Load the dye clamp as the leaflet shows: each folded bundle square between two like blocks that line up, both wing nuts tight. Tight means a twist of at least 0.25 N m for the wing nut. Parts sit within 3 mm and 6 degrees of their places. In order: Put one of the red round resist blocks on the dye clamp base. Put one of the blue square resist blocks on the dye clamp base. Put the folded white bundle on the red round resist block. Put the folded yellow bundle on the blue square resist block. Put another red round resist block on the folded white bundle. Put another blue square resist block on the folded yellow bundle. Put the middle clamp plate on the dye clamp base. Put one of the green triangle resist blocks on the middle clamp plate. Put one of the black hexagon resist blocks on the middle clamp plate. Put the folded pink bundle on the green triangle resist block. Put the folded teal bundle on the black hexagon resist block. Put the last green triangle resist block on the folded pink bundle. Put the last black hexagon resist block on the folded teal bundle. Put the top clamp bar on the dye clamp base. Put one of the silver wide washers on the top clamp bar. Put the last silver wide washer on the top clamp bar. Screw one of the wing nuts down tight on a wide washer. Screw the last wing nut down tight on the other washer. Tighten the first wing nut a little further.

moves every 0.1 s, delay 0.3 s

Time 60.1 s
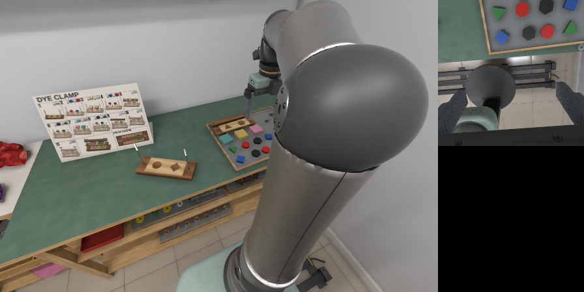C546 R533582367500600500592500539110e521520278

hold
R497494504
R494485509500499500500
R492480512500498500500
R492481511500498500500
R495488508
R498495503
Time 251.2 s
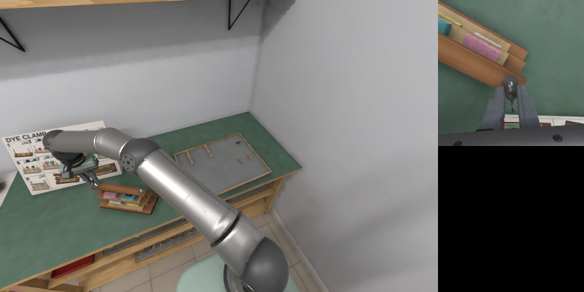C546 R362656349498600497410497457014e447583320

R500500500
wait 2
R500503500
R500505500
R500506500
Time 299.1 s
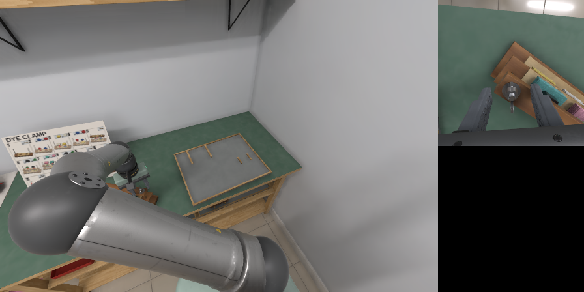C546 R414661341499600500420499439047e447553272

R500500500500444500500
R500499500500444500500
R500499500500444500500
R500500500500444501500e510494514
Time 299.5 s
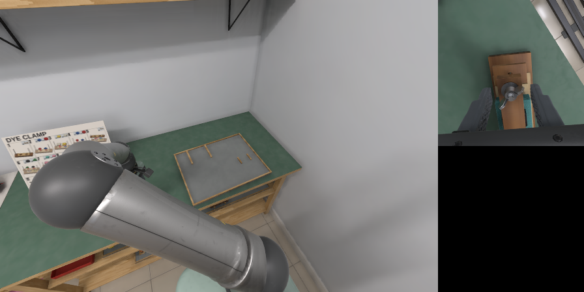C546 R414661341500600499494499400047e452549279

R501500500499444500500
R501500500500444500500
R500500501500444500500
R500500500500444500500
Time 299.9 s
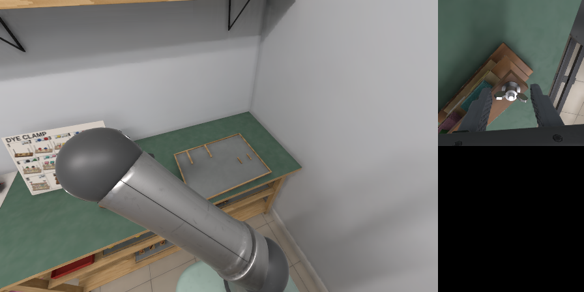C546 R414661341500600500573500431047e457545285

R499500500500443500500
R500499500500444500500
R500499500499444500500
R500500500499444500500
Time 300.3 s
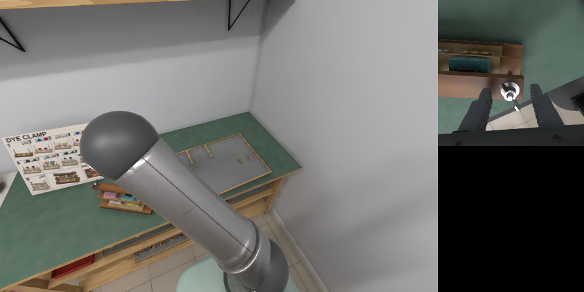C546 R414661341500600500599500511047e462543292

R500500500500444500500
R500500500500444500500
R500500500500444500500e509500512
R500500500500444500500
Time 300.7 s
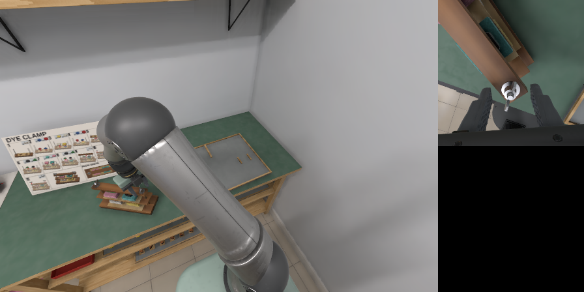C546 R414661341500600500555500584047e467542299

R500500499500444500500
R500500500500444500500
R500500500499444500500
R500500500499444500500
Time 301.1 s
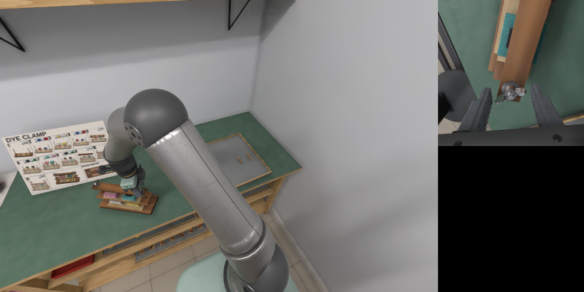C546 R414660341500600500471500596047e472542305

R500501501500444500500
R500500500500443501500
R500500500500448500500
R501500500500468500500
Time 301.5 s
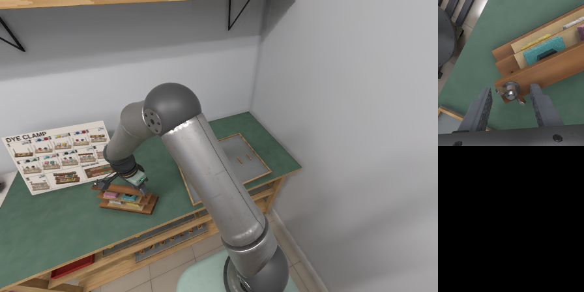C546 R414660341500600500408500540047e477543313

hold
hold
hold
R499500500500500500460
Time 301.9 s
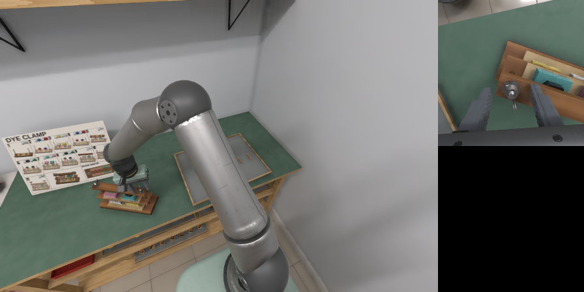C546 R414660341500600500404500472047e481545319

R499500500500500500460
R500500500500500500471
hold
R500500500500504500500
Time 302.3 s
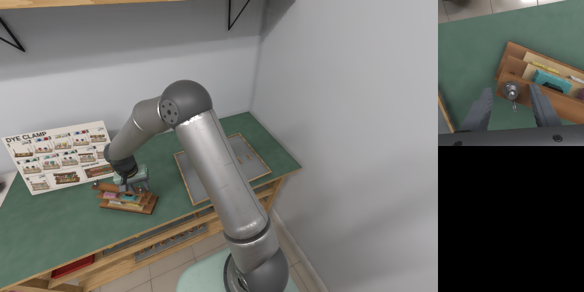C546 R414660341500600500405500469029e481545319

R500500500500524500500e493497490
R500500500500546500500
R500500500500555500500
R500500500500556500500
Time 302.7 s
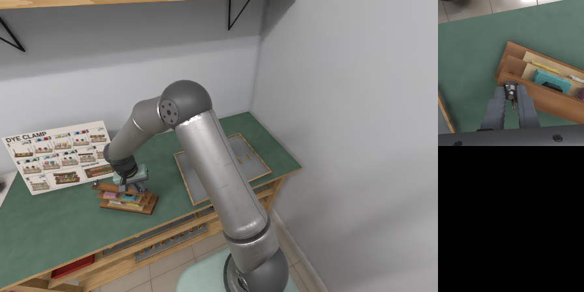C546 R414660341500600500404500471014e481545319

R500500500500556499500
R500500500500556499500
R500500500500556500500
R500500500500557500500
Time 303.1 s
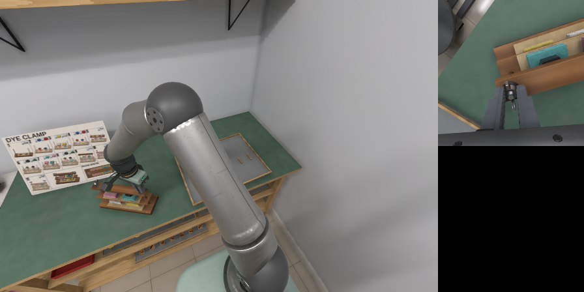C546 R414660341500600500412500547014e476543312

R500500500500557500500
R500500500500556499500
R500500500500556499500
R500500501500556500500e487501482
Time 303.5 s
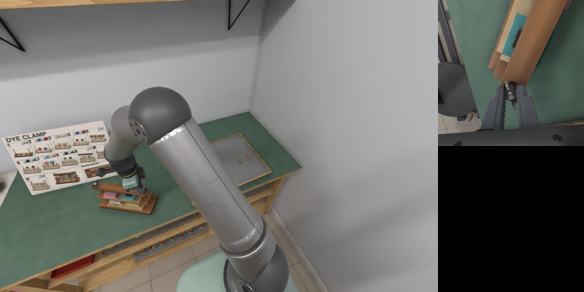C546 R414660341500600499479500598014e472542305

R500500501501556500500
R500500501501557499500
R500500501500557500500
R500500501500556500500
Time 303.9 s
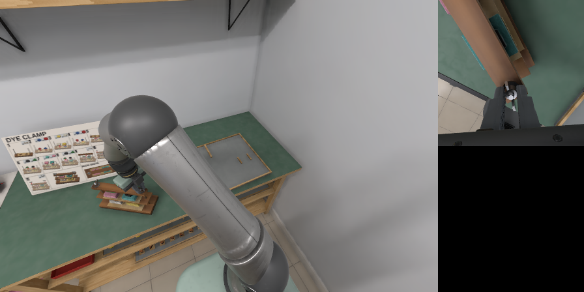C546 R414660341500600499552501585014e467542298

R500500501501556500500
R500500501501556500500
R500501501500556500500
R500501501500557500500
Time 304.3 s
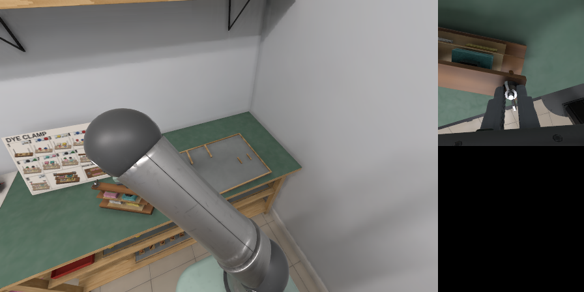C546 R414660341500600499600500503014e462543292

R501501501500556499500
R501501501500556499500
R501501501501557499500
R501500501501557499500e485511480
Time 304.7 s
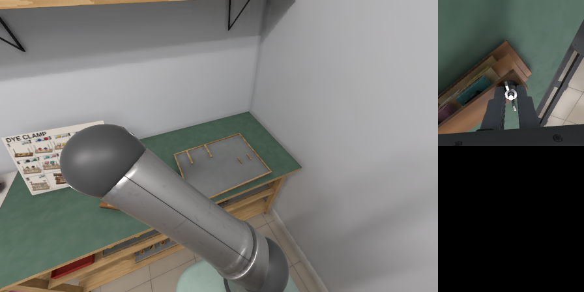C546 R414660341499600499575500433014e457545285

R501500501500556499500
R501501500500556500500
R501501500501556500500
R501501500500552499500
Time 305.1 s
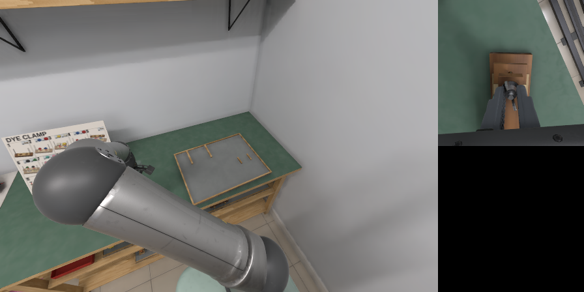C546 R414661341500600500486500401014e451549278

R501500500500532499500
R500500500500511499500
hold
hold
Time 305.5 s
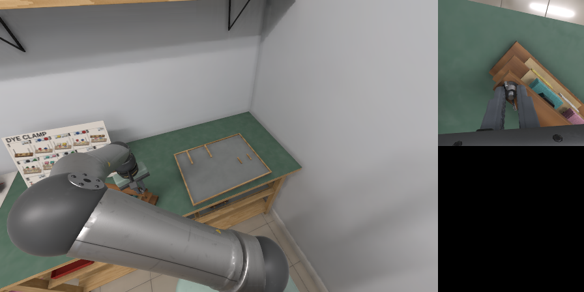C546 R414661341499600500416499445014e446554271

R500500500500500500533
hold
hold
hold
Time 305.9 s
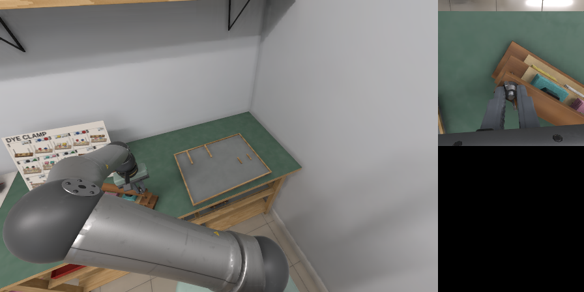C546 R414661341500600500411500454014e445555270

R500501500500495500500
R501501500500475500500
R501500500500454500500
R500499500500446500500e511489513
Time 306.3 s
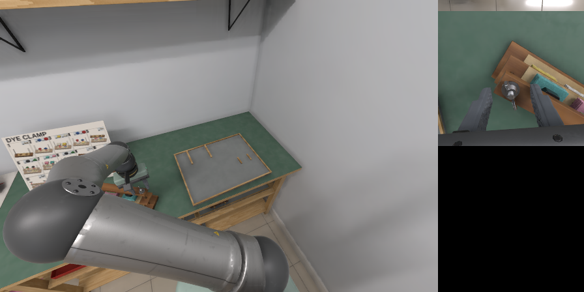C546 R414661341500600500411500454047e445555270

R499500500500444500500
R500500500500444500500
R500499501500444501500
R500500500500444501500
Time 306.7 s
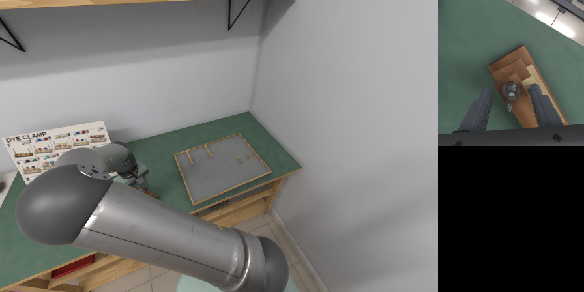C546 R414661341500600500452500412047e449551275

R500500500500444500500
R500500500500444500500
R500499500499444500500
R500500500500444500500e509496514
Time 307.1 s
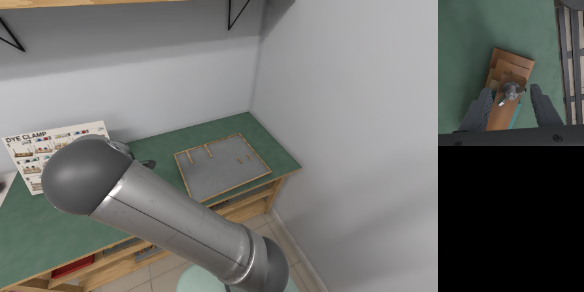C546 R414661341500600500537500407047e455546282

R499500500500444500500
R500500499500443500500
R501500501500444500500
R500500500500444500500
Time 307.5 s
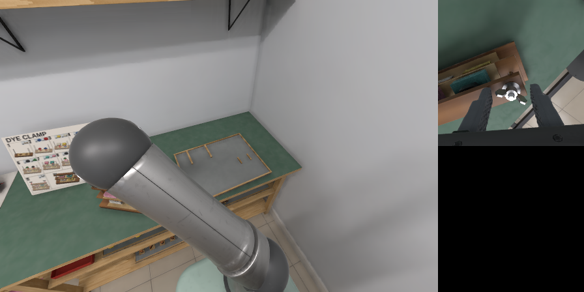C546 R414661341500600500595500468047e460544289

R499500500500444500500
R500500500500444500500
R500500500500444500500
R500500500500444500500
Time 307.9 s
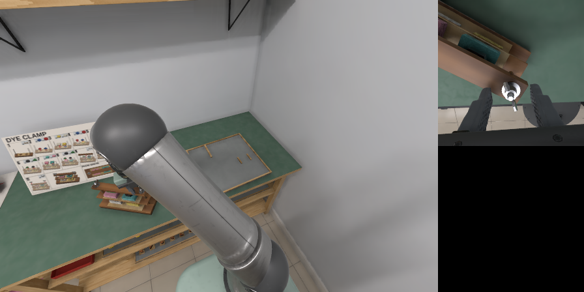C546 R414661341500600500585500553047e465542296

R500500500500444500500
R500500500500444500500e508501513
R500500500500444500500
R500500500500444500500
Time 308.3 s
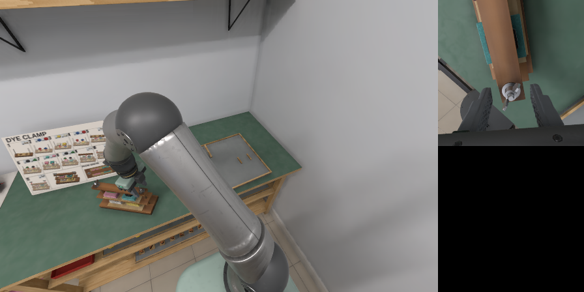C546 R414661341500600500514500599047e470542303

R501500500500444500500
R500500500500443500500
R500500500500444500500
R500500500500444500500
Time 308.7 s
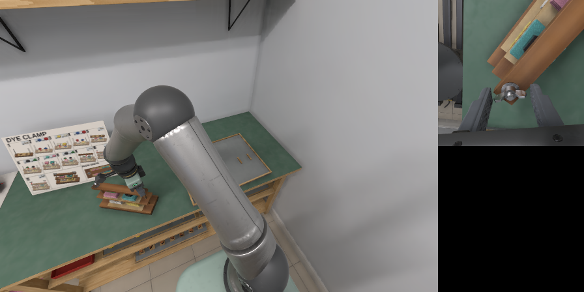C546 R414661341500600500434500575047e474542309

R500501500500448500500
R500501500500468500500
hold
R499500499500499500500
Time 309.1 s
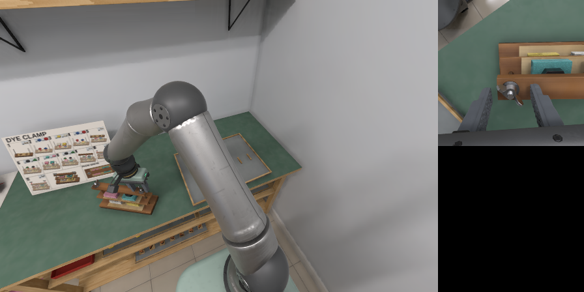C546 R414661341500600500400500497047e479544316

hold
R500500500
hold
R500500500500500500460
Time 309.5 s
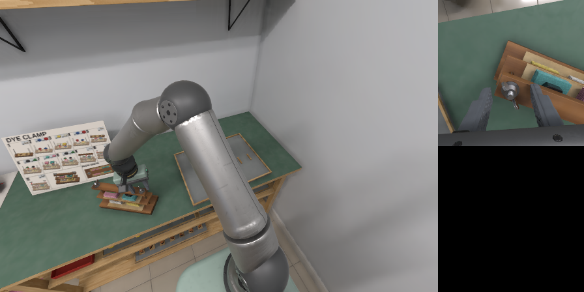C546 R414661341500600500405500469047e480545319

R500500500500500500460
R500500500500500500460
R499500500500500500485
hold
hold
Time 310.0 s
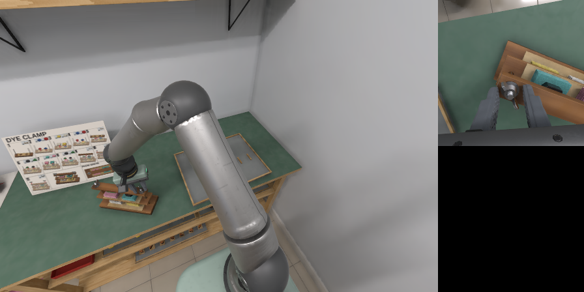C546 R414661341500600500405500469015e480545319

R499500500500513501500
R499500500500536500500e492496487
R499500500500552500500
R499500500500556500500
R499500500500557500500
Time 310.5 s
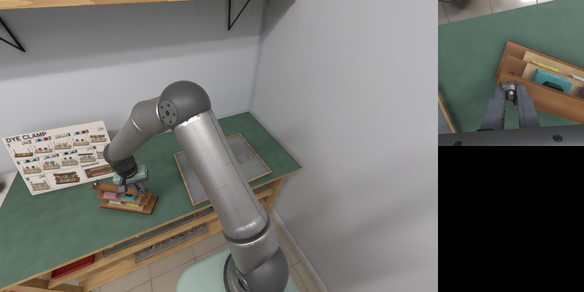C546 R414661341500600500403500477014e480545318

R499500500500557500500
R499500500500557500500
R499500500500557500500
R499500500500557500500
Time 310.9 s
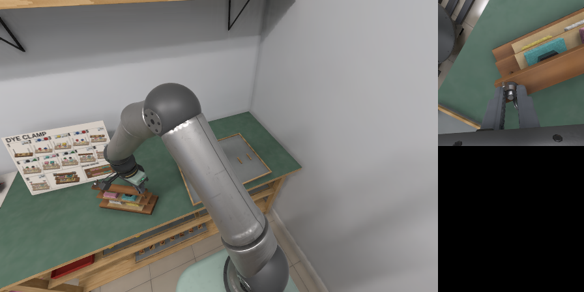C546 R414661341500600500411500546014e475543311

R498500500500557500500
R498500500500557500500e487500482
R498500501501556500500
R498500501501556500500
